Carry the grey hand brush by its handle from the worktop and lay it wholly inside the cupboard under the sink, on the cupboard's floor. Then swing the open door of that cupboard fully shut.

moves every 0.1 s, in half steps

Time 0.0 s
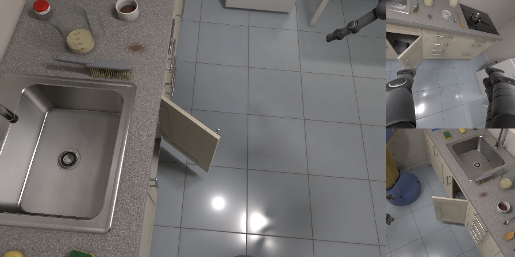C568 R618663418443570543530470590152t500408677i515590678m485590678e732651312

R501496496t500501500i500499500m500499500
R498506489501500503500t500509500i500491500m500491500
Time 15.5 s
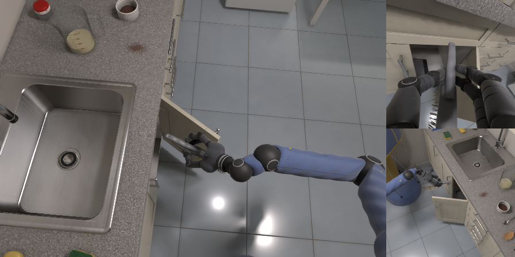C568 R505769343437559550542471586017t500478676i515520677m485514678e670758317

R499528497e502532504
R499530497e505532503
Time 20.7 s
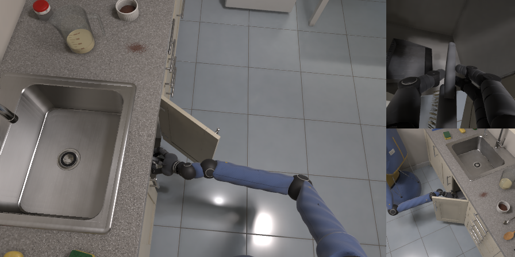C568 R458864360430560540528471592017t500478676i515520677m485514678e634831316

R421558528502500501500e422512494
R419560527e419510491
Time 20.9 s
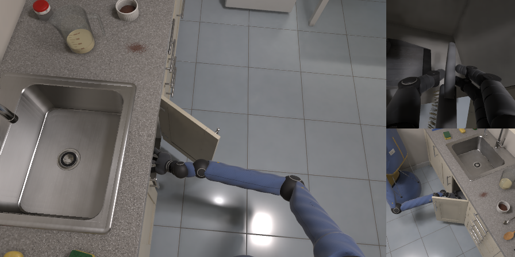C568 R449871363430559540528471592017t500478676i515520677m485514678e626832315

R419558530e414506492
R419556530e409500492
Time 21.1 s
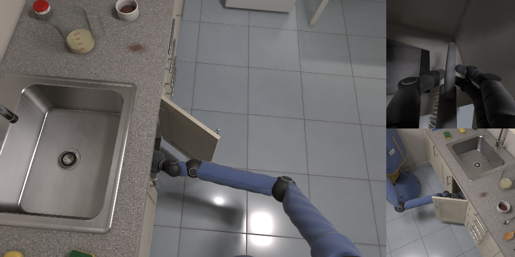C568 R440877367430559540528471592017t500478676i515520677m485514678e617833315

R418554532e404494493
R417556533499500497500e399490492
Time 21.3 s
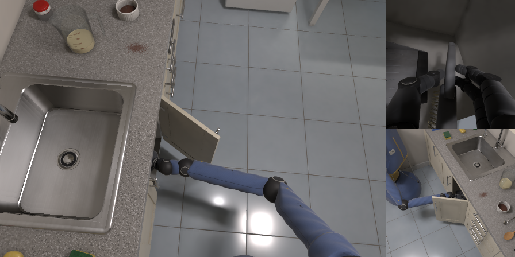C568 R431884370430559540528471592017t500478676i515520677m485514678e607832314

R417556533499498497500e394486493
R419552535499496497500e389478493
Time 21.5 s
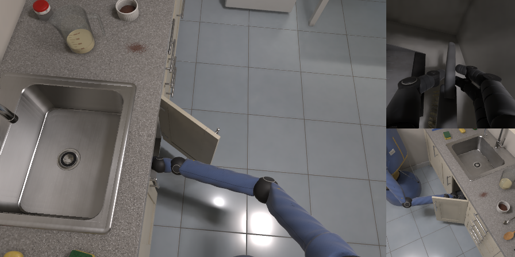C568 R422890374430559539527471592017t500477676i515520677m485514678e596831313

R419550535499496494500e383468491
R428544531499496494500e386464491
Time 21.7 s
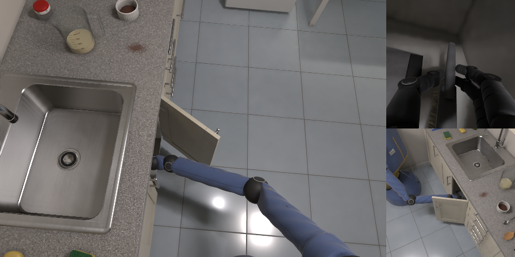C568 R414896378430561537525471593017t500478676i515520677m485514678e584828312

R438538528499496494500e394462489
R457530521e413466490
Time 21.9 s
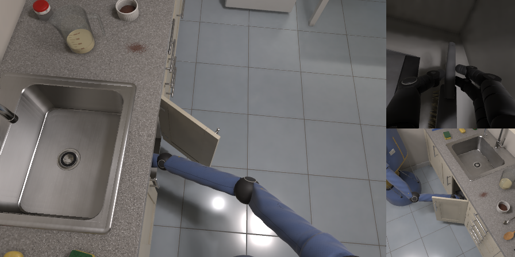C568 R408900381430561536523471593017t500478676i515520677m485514678e573824311

R469522513e435472490
R486520507499500497500
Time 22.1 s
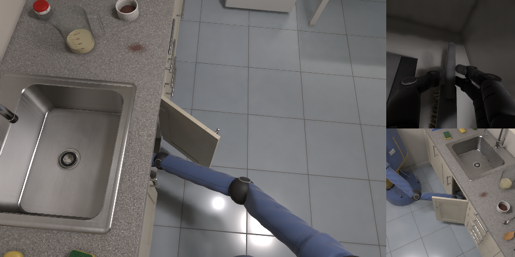C568 R405903382430562536523471593017t500477676i515520677m485514678e566821310

R494518501
R500516500
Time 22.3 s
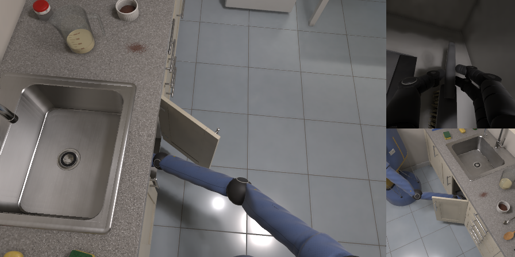C568 R405905382430562536522472593017t500478676i515520677m485514678e564820309

R499512497501500498500
R501508498
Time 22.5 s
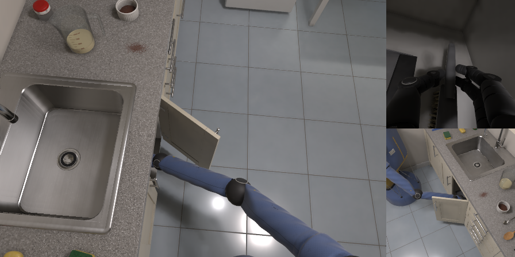C568 R404906382430562536522471593017t500478676i515520677m485514678e563820309

hold
hold
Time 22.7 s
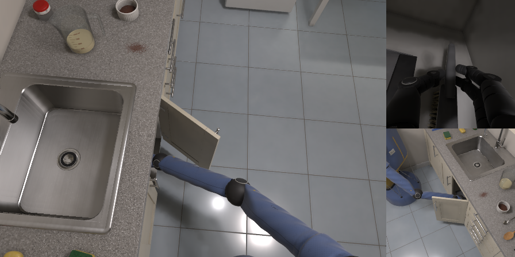C568 R404906382430562536522471593017t500478676i515520677m485514678e562820308

R503506499500500500500t500515494i500490497m500485493
Rt500505498i500497499m500495498
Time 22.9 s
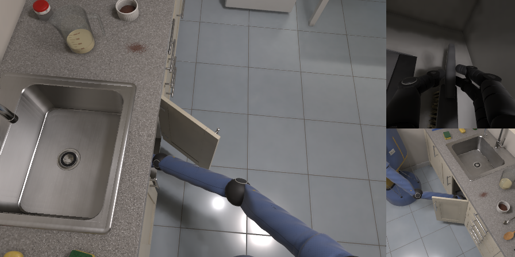C568 R404906382430562536522471593017t500478676i515520677m485514678e562820308

Rt500499500i500501500m500501500
Rt500498500i500502500m500502500
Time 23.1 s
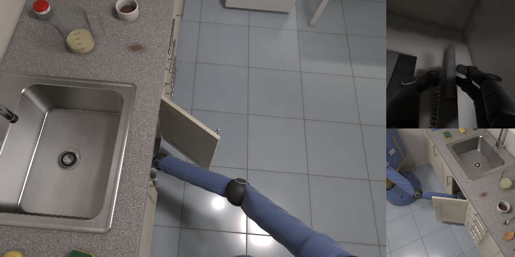C568 R404907382430562536522471593020t500476676i515521677m485516678e562820308

Rt500497500i500503500m500503500
Rt500496500i500504500m500504500
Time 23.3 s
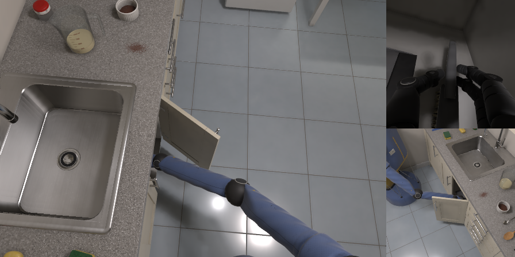C568 R404907382430562536522471593023t500475676i515523677m485517678e562820308

Rt500489500i500511500m500516500
Rt500492500i500509500
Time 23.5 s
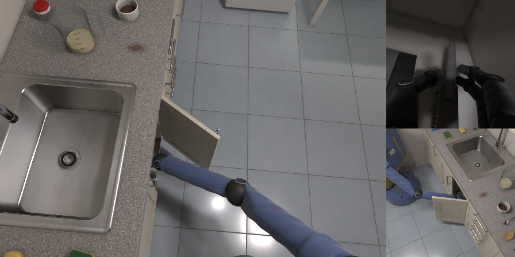C568 R404907382430562536522471593034t500469676i515528677m485524678e562820308

R501496498t500494500m500512500
hold
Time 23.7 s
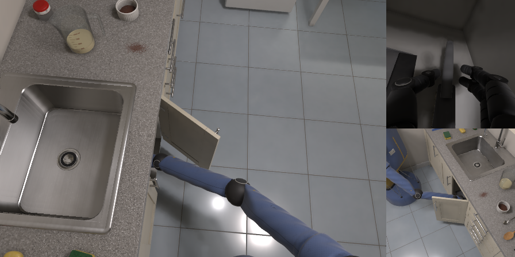C568 R405907382430562536522471593043t500466676i515532677m485532678e562820308

hold
Ri500501501
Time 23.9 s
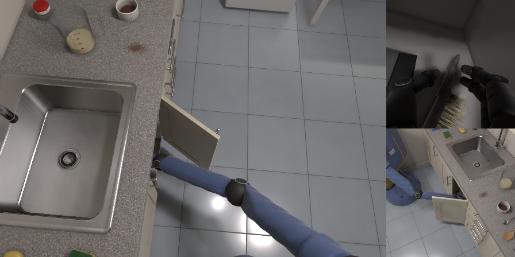C568 R405907382430562536522471593044t500466676i515532677m485533678e562820308

hold
hold
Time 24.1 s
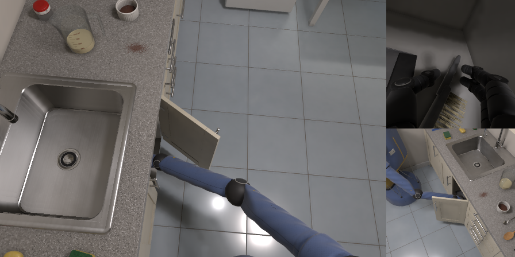C568 R404907382430562536522471593045t500466676i515533678m485533678e562820308

hold
hold
R502496501
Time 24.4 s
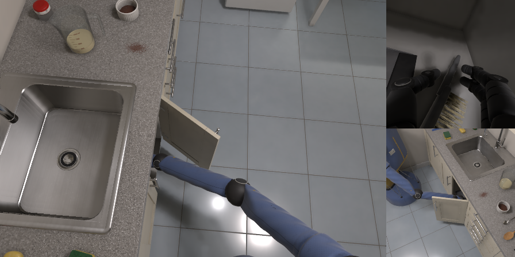C568 R405907382430562536522471593045t500466676i515533678m485533678e562820308

hold
R502496501
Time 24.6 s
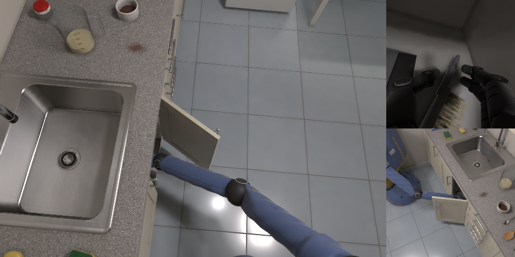C568 R405907382430562536522471593045t500466676i515533678m485533678e562820308

hold
hold
R506480492
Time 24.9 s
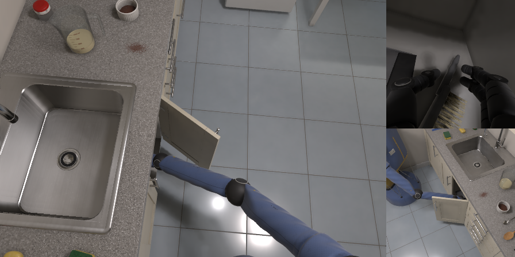C568 R405907382430562536522471593045t500466676i515533678m485533678e562820308

R513464485
R526450476
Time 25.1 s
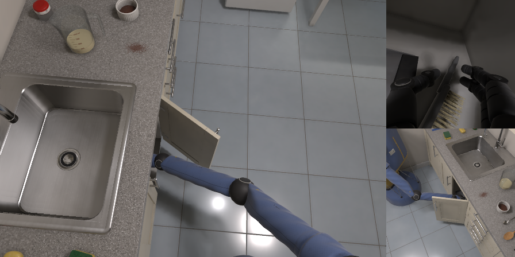C568 R407902380430562536522471593045t500466676i515533678m485533678e567822309

R540446466502498501500e579524519
R562448462504496501500
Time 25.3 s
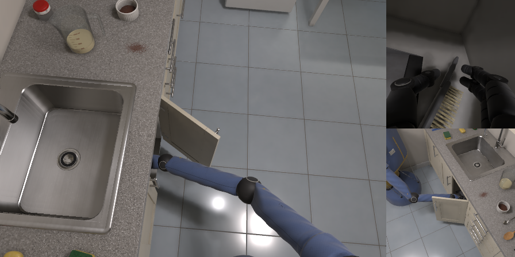C568 R412897377430562536522470593045t500466676i515533678m485533678e576825311

R580460460504496501500
R593474459505496503500e620530508
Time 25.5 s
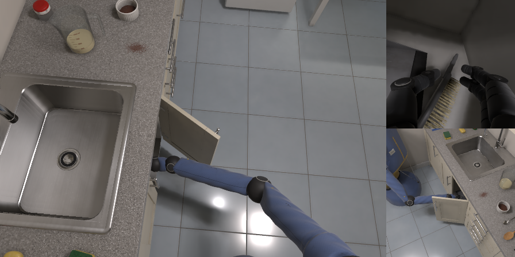C568 R421893372430561536521469593045t500466676i515533678m485533678e588828313

R597486459505494503500e621524507
R599496463506494502500e616518503
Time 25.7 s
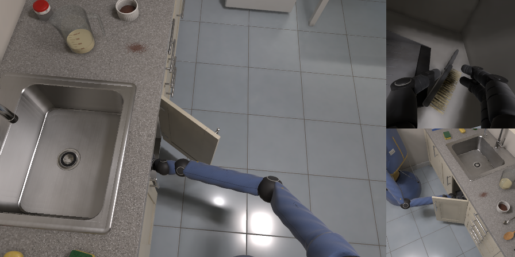C568 R431892368428560536519467592045t500466676i515533678m485533678e601831314

R598500465506494502500e611516500
R594500467504494501500e605510501
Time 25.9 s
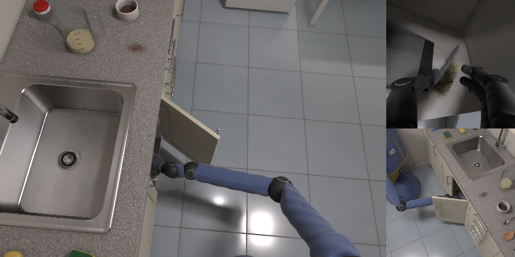C568 R442892364428559536518465592045t500466676i515533678m485533678e613832314

R586500469e594504500
R564498476502496501500
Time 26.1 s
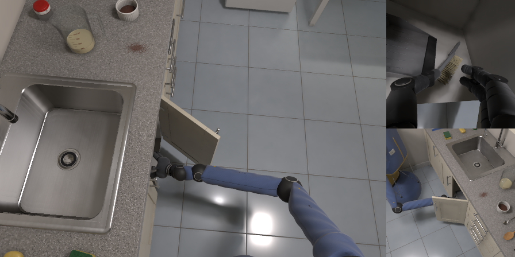C568 R450892361427559536517464592045t500466676i515533678m485533678e623833314

R544496484
R522498493
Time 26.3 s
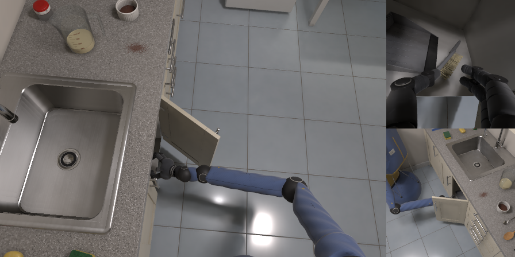C568 R454892360427558535516464592045t500466676i515533678m485533678e629833314

R507498497
hold
hold
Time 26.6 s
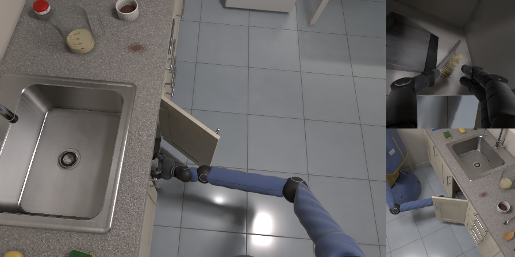C568 R455892360427558535516464592045t500466676i515533678m485533678e630833314

R520496492503500499500t500504500i500494500m500495500
R543494483503498499500
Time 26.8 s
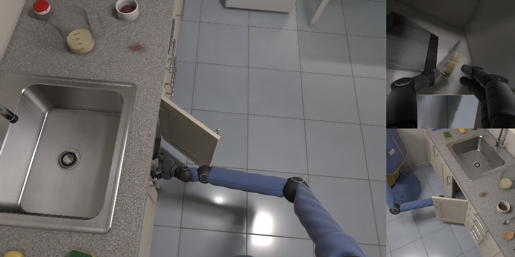C568 R456892360427558536516464592044t500466676i515532678m485532678e632833314

R567490475503496499500t500504500m500495500e571488502
R585482470503496499500t500504500i500494500m500495500e589480504
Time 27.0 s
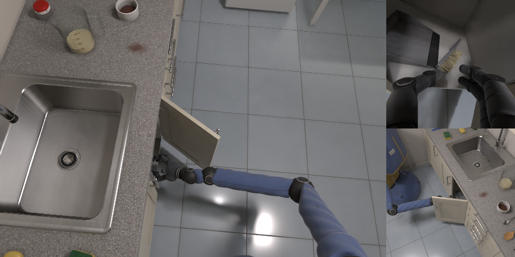C568 R463891357427558535515463592036t500469676i515528678m485528678e639832314

R597480464501496498500t500504500i500494500m500495500e600476502
R599478461501494498500t500504500i500494500m500495500e601472500
